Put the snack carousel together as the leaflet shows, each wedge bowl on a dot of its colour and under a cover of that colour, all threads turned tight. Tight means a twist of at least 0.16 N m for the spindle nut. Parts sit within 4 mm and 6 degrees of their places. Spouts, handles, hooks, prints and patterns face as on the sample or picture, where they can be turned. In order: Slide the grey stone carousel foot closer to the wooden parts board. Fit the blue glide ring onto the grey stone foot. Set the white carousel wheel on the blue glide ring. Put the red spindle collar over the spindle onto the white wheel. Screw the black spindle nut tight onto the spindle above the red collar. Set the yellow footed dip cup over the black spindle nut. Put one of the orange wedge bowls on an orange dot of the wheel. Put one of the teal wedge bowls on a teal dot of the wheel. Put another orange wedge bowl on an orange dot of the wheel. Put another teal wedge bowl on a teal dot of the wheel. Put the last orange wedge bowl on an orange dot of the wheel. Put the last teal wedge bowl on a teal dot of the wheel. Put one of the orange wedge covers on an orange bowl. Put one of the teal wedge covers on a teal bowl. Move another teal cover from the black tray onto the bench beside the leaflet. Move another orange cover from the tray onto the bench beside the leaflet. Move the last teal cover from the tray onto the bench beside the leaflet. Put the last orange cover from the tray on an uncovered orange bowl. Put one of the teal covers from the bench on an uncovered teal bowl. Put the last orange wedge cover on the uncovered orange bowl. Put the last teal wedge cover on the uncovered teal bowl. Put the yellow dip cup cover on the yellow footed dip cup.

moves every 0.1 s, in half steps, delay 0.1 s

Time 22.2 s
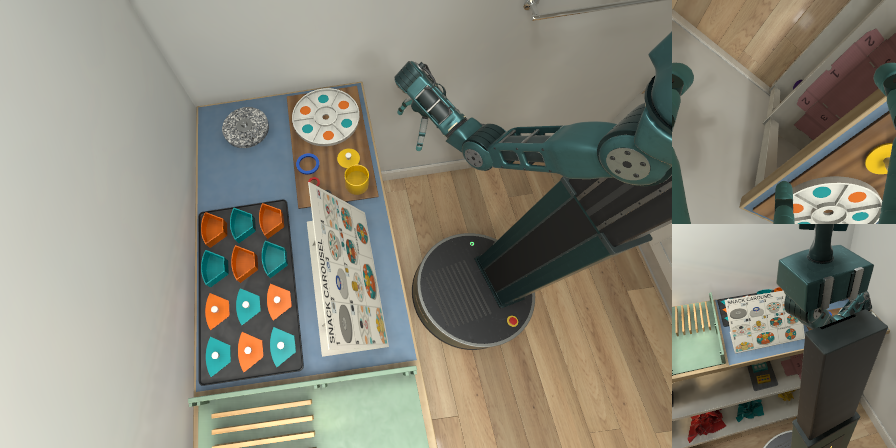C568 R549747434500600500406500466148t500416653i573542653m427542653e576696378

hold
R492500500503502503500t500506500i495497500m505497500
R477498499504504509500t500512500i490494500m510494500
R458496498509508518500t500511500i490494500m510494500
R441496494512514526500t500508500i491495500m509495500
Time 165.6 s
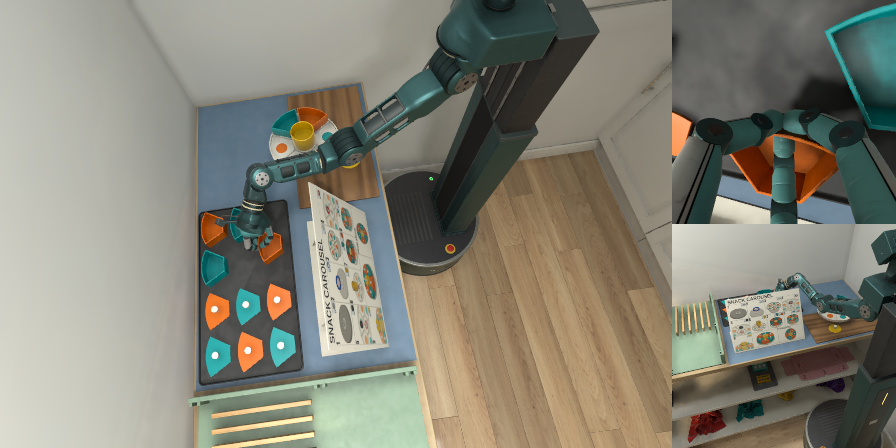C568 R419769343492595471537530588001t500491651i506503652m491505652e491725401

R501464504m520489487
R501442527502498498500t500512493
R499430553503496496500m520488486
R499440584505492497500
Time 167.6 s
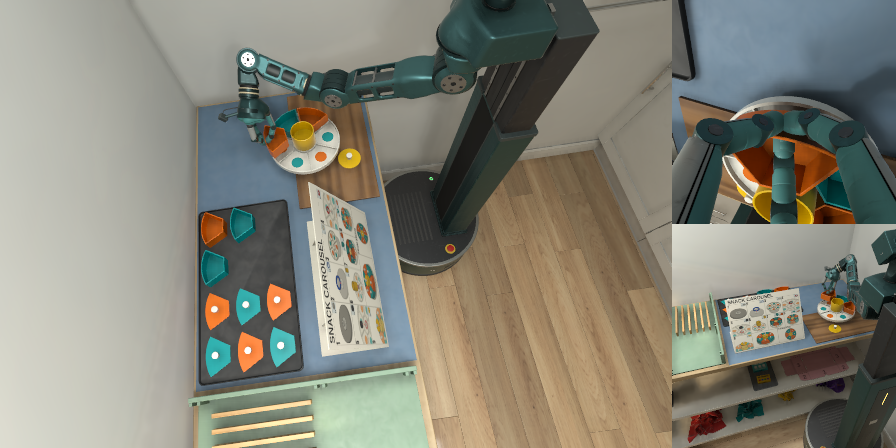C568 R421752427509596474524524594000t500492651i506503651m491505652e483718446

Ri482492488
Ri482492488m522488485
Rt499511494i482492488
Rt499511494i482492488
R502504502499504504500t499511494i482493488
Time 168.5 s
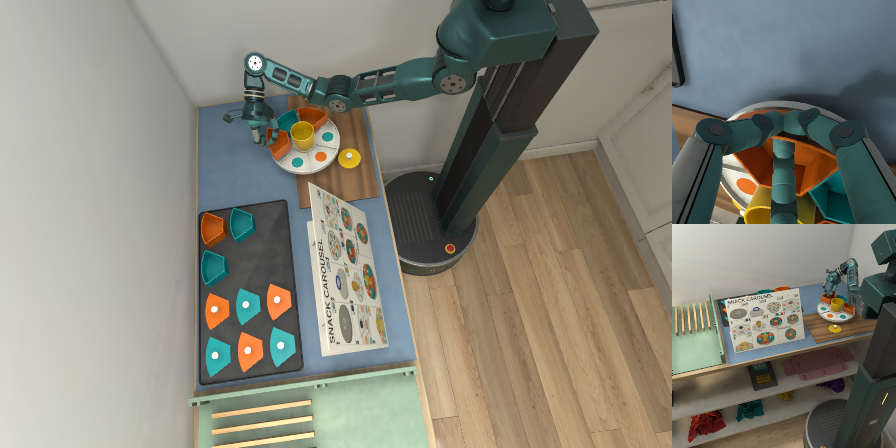C568 R423756428504596472526526593000t500492651i506503651m491505652e486725447

R510504502500502500500t499511494i481493488m522488484
R504504501501500496500t499511494i481493488
R500508500502500492500t499511494i481493488
R494512499502500488500t499511494i481493488
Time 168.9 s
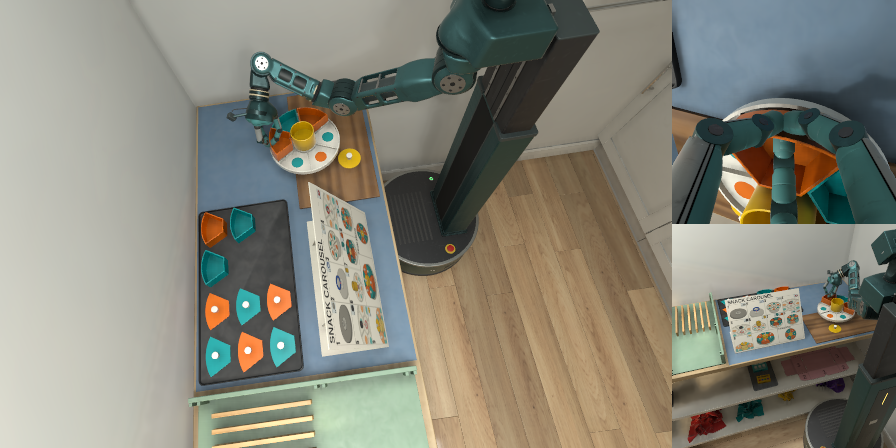C568 R424758429502596472528526592000t500492651i506503651m491505652e489728447

R494516499503502486500t499511494i481493488
R495510505502506492500t499511494i481494488
R497504514502514498500t499511494i481494488
R497498526502524500500t499511494i481494488
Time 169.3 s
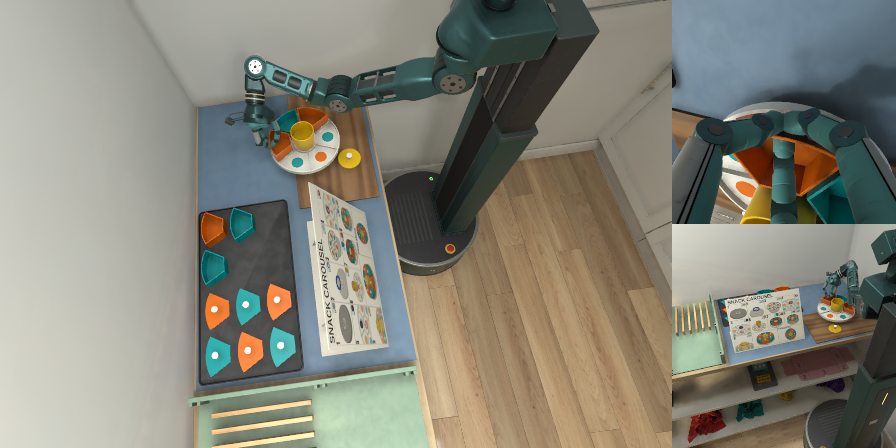C568 R423760429509596473531523592000t500492651i506503651m491505652e486724447

R499498533500532500500t499511494i481494488
R501500537500534500500t499511494i481494488
R503500537500534500500t499511494i481494488
R505500538500536500500t499511494i481494488
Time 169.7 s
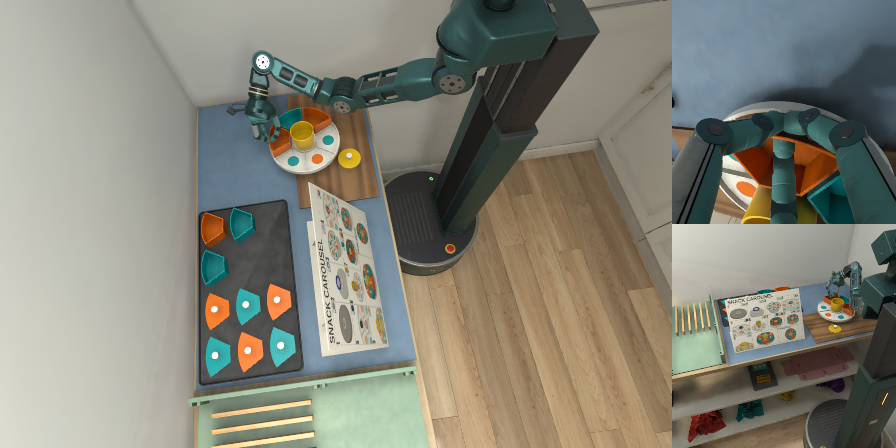C568 R423760435503596472549522584000t500492651i506503651m491505652e490729449

R507500536500536500500t499511494i481494488
R509500535500536500500t499511494i481494488
R511498535500536500500t499511494i481494488
R513500535500534500500t499511494i481494488
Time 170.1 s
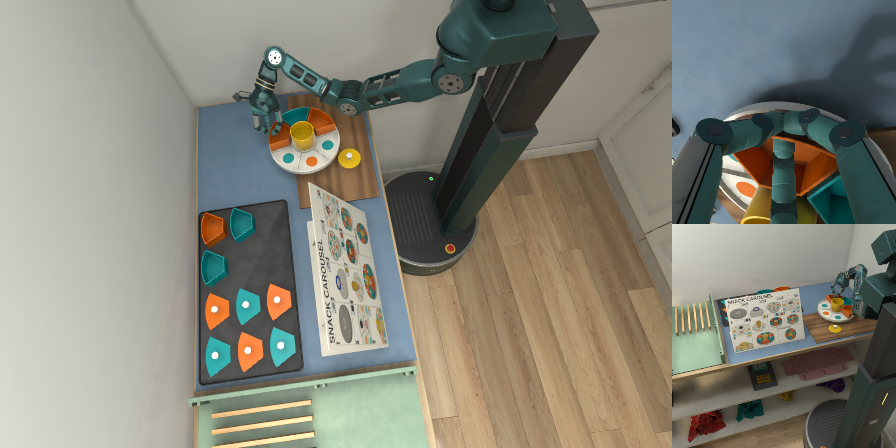C568 R424760443496596472569523568000t500492651i506503651m491505652e495736452

R516500534500534500500t499511494i481494488
R518500532500536500500t499511494i481494488
R520500531500536500500t499511494i481495488m522488484
R523500529500536498500t499511494i481495488m522488484
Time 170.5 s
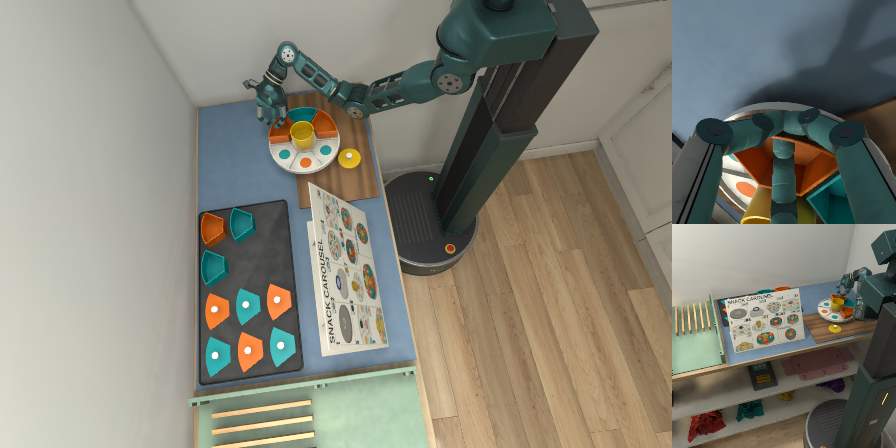C568 R427760450489596474584523548000t500492651i506503651m491505652e501742453

R523500527500534498500t499511494i481495488m522488484
R522500523502530500500t499511494i481495488m522488484
R519500518502524500500t499511494i481495488m522488484
Rt499511494i481495488
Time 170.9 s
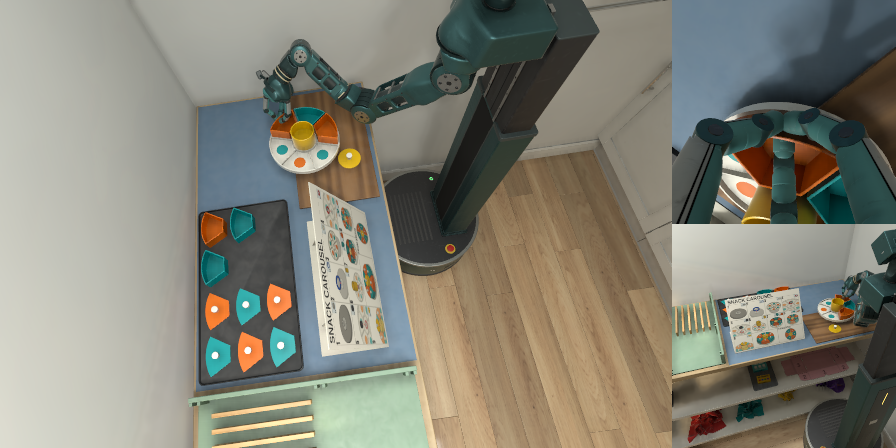C568 R431760456483596478594523526000t500492651i506503651m491505652e507747453

R504500503500504498500t499511494i481495488
Rt499511494i481495488
R500498500500500500500t499510494i481495488
Rt499510494i481495488m522488483
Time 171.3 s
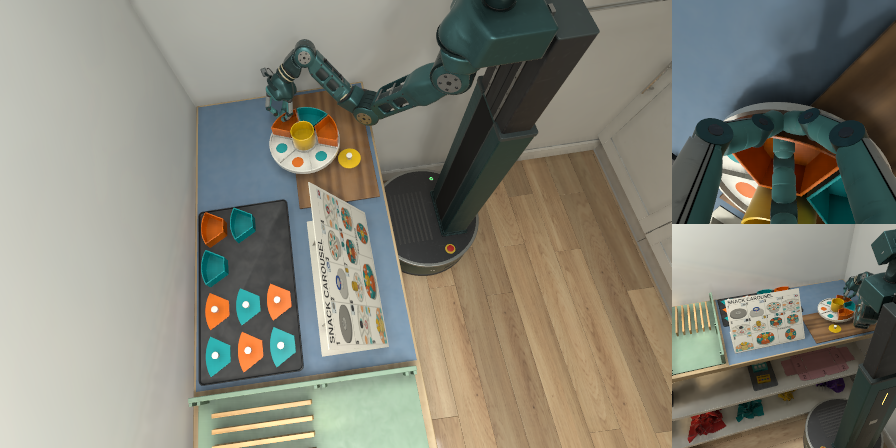C568 R432760457482596479595522521000t500492651i506503651m491505652e508749452

R500500500t499508496i486495492m517490488
Rt500503499i495499498m506497497
R500502500t500499500i501500500m499500500
Rt500499500
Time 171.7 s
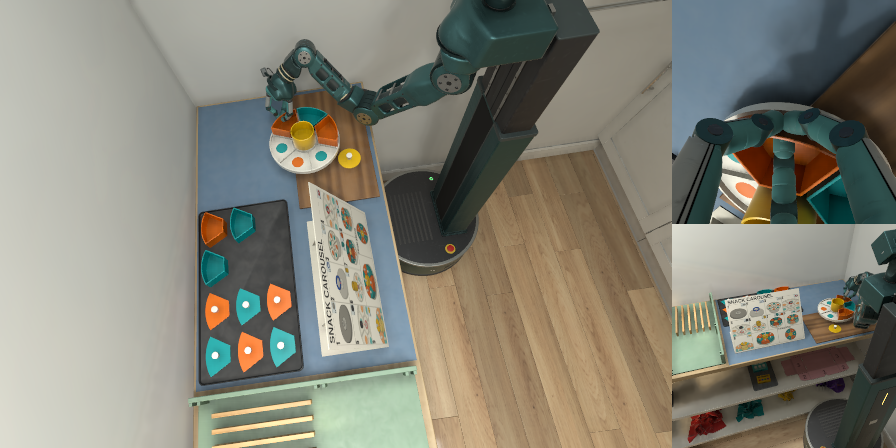C568 R432760457482596479595522521001t500492651i506503652m491505652e508749452

Rt500498500i501501500m499500500
R500498500t500498500i502501500m499501500
R500494500t500494500i507504500m496502499
R500482500t500494500i509505500m495503499
R499468496t500495501m496502500
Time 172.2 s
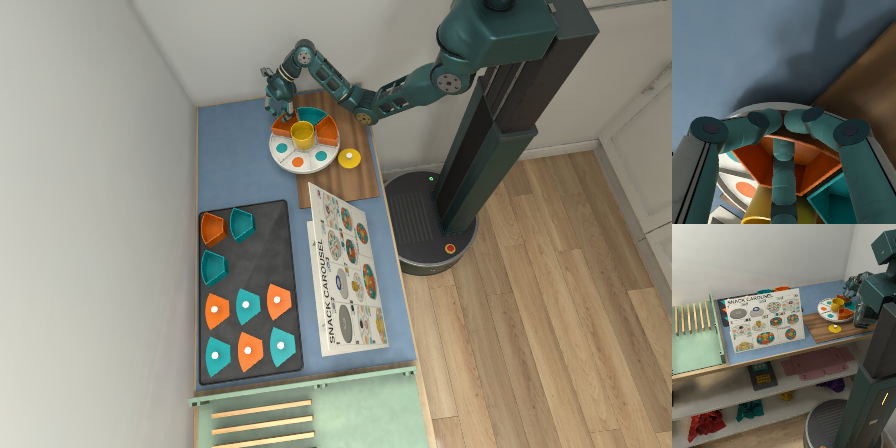C568 R432760457482596479595522521008t500488651i509505652m488507653e508748453

R492448478502494500500t500497501i503502501
R481436453505488503500t500496501i503502501m497501501
R469454424509482504500t500496500
R462484405511476504500i502501500m498501500
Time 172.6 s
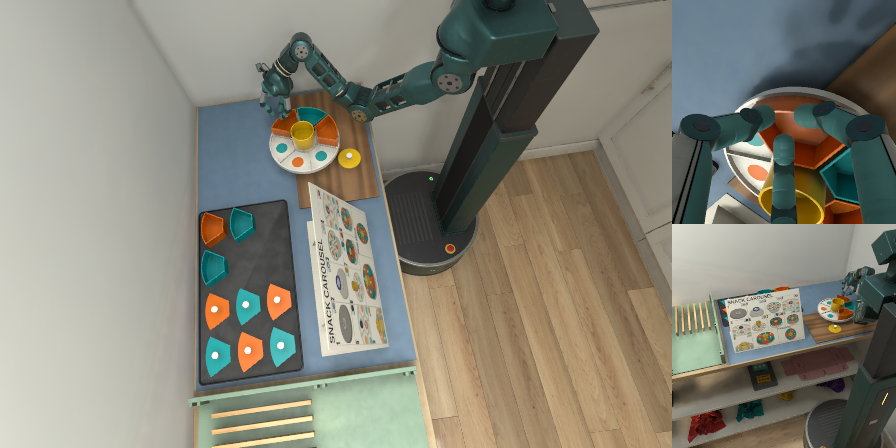C568 R430750453482596480594523525021t500482652i516509652m484509653e502744452

R458504394513474507500
R458510394513474509500
R458512396511476508500
R458512396511476508500
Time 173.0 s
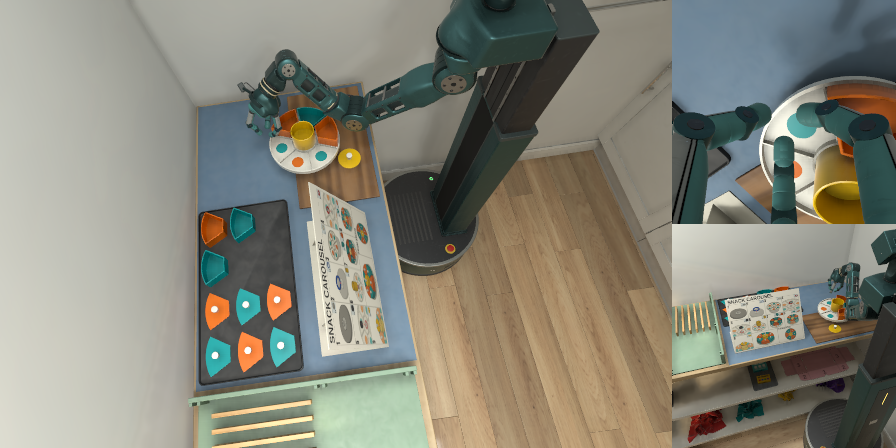C568 R422749432481597485587524543025t500479652i518510652m482510653e497741440

R458512394511476508500
R458512394513478509500
R458512394512478511500
R460514396510480510500
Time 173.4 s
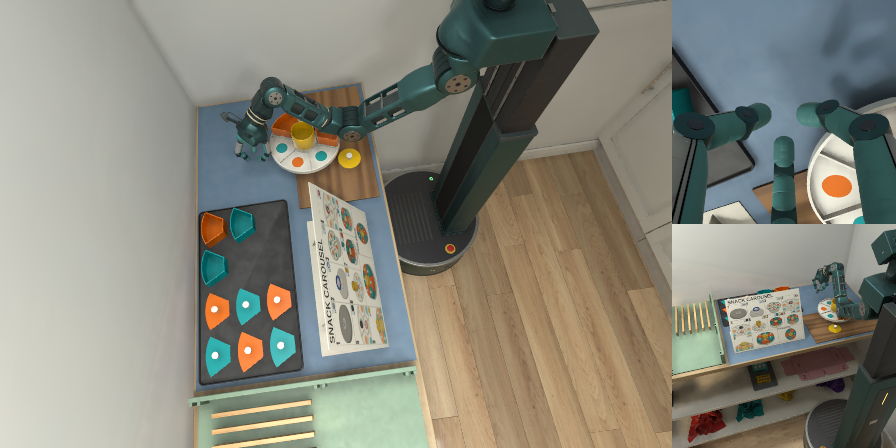C568 R413752410478597490577523559025t500479652i518510652m482510653e493738428

R460512396510480510500
R458512396510480510500
R458514396508480512500
R459516400508484512500
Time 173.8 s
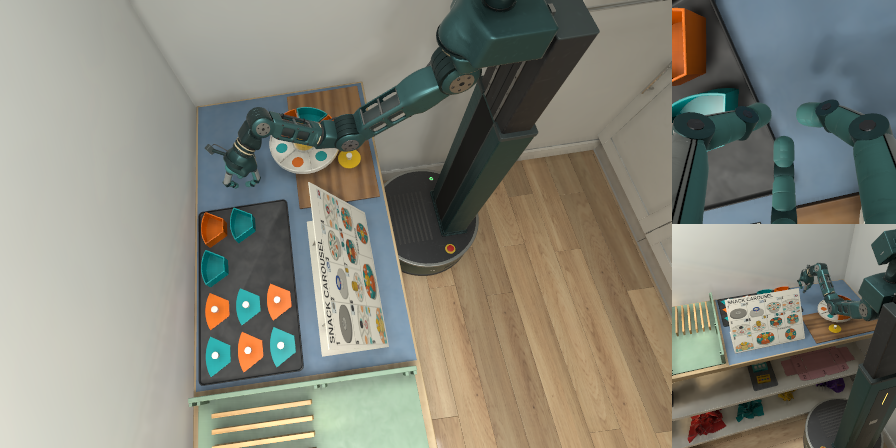C568 R404754388473596494566523572025t500479652i518510652m482510653e490731416

R465520413508486510500
R472522429506488509500
R482524458
R492522480499496504500
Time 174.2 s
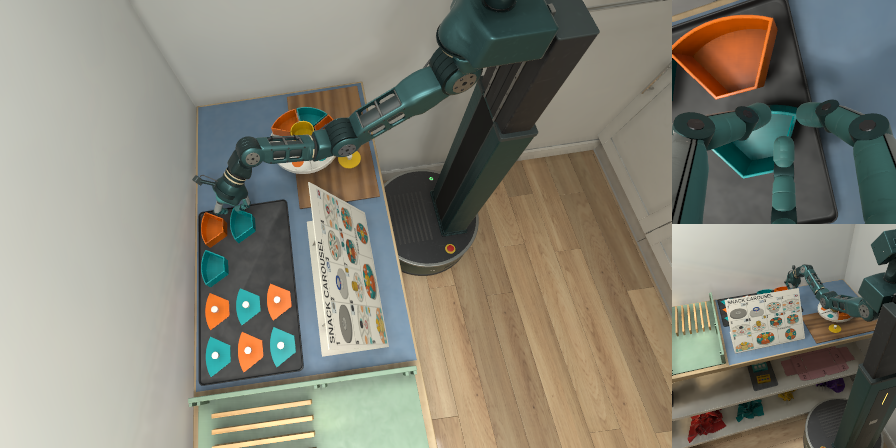C568 R397759369467594497556522580025t500479652i518510652m482510653e487722406

R497514495500498502500
hold
hold
hold
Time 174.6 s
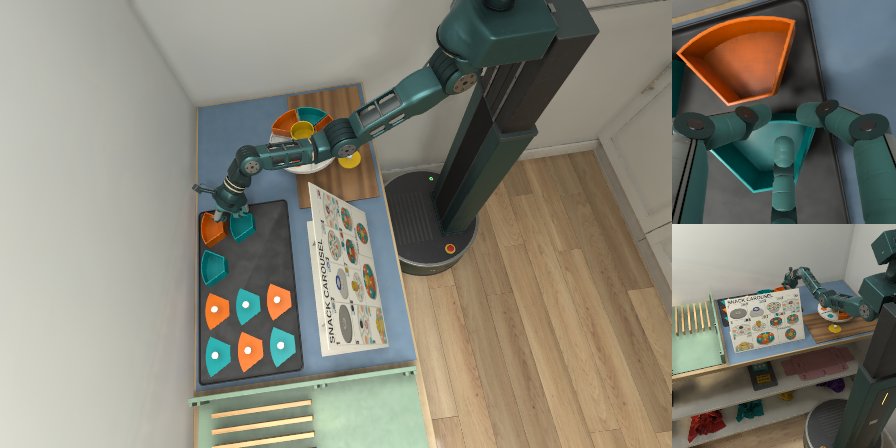C568 R396762367466594497554523581025t500479652i518510652m482510653e487720404

R502510500
R502518500
R500526500
R500526500t500502500i498499500m503499500
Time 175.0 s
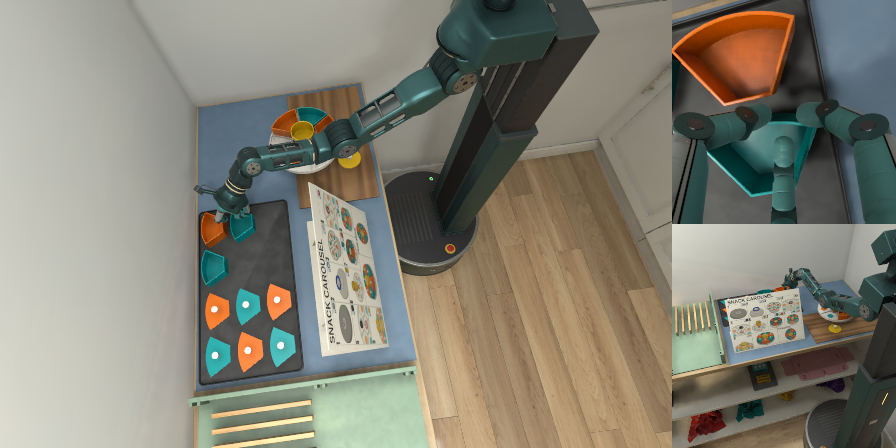C568 R396764367466594497554523581025t500479652i518510652m482510653e487721405

R500522500t500504500i496498500m504497500
R500516500t500504500i496498500m505497500
R500508500t500504500i496497500m505497500
Rt500504500i496497500m505497500
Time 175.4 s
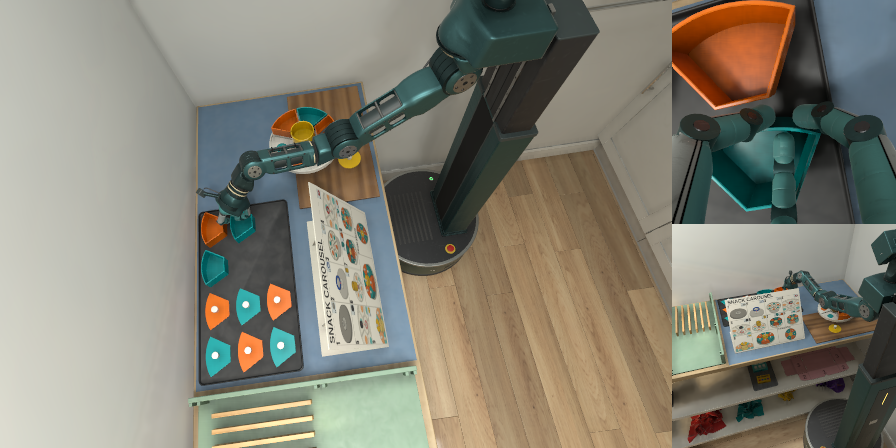C568 R396768367466594497554523581017t500483652i515508653m486508653e487722405

Rt500504500i495497500m505497500
Rt500504500i495497500m505497500
Rt500505500i495497499m503498499
Rt500502499i496498498m505497497
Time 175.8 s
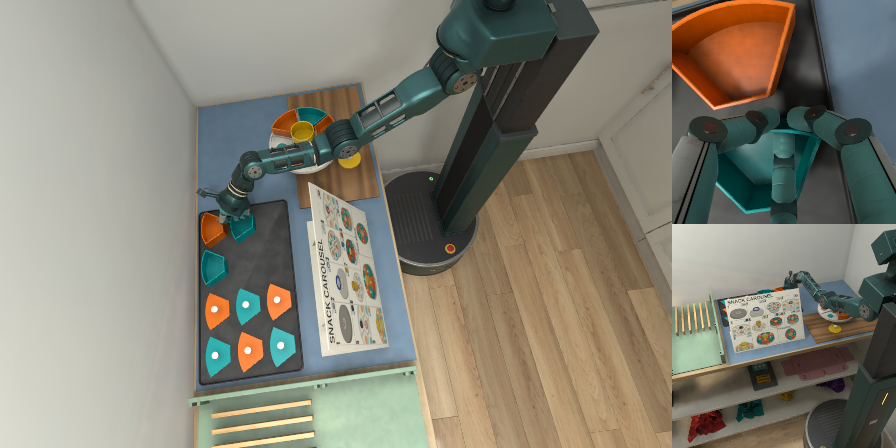C568 R396768367466594496554523581008t500487653i510506653m490506654e488722405

Rt500508496i489494493m513493492
Rt500513492i482490488m520489487
Rt500514491i481489486m521488485
Rt500512493i482490488
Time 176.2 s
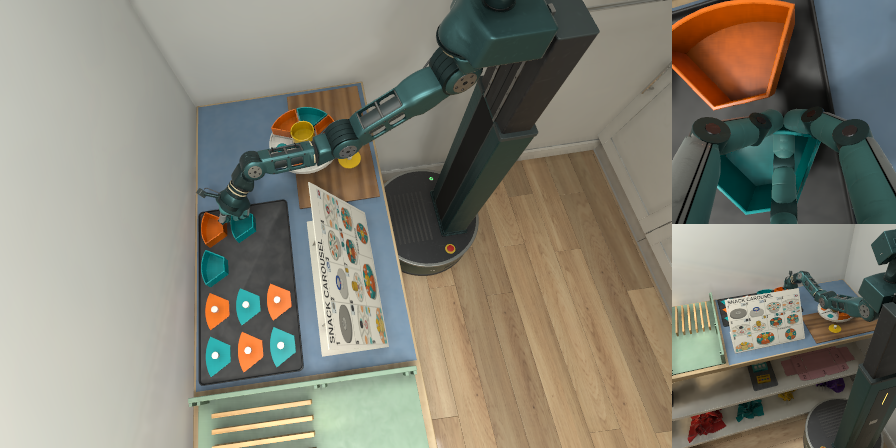C568 R396768367466594497554523581002t500491651i508504652m491505652e488722405

R500498500m520488486
R498484500i483491488
R499466504500500498500i483491488
R509446528501498494500i483491488
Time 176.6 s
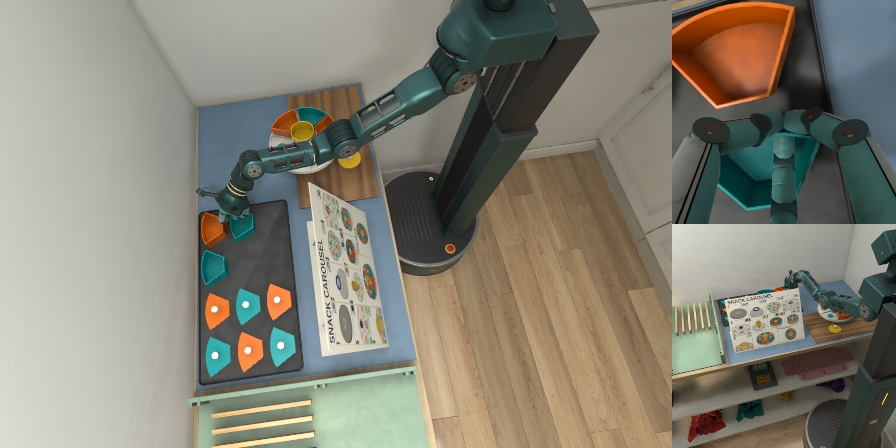C568 R396766367466594497554523581001t500491650i507504651m492505652e487722405

R519436557502496490500
R528444585503492486500t500509495i484492490m521488485
R533456599504490482500i484492490
R537468608502490480500i484492489
